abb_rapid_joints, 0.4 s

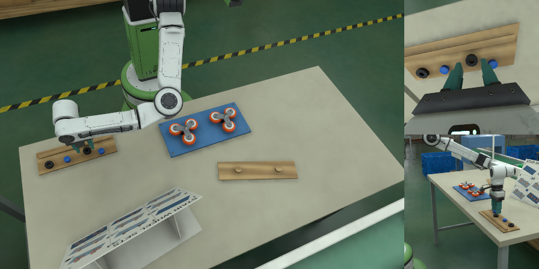R joints 14 63 84 85 -63 -93 -96, 572 -441 49, 0 0 -100, 1 100 0, 43. Torso joints 461. Base. Camera 1209 -295 1041, -45 27 -85, 39 92 8
MoveAbsJ [14.2,63.1,84.5,84.7,-62.7,-92.6,-96.3], vmax, fine, tool0;
g_MoveTo 43.0;
Set_torso [460.5];
Set_base [0.0,0.0,0.0];

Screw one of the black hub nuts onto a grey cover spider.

MoveAbsJ [14.2,61.9,85.1,83.8,-61.6,-91.4,-95.2], vmax, fine, tool0;
Set_base [0.0,0.2,0.0];
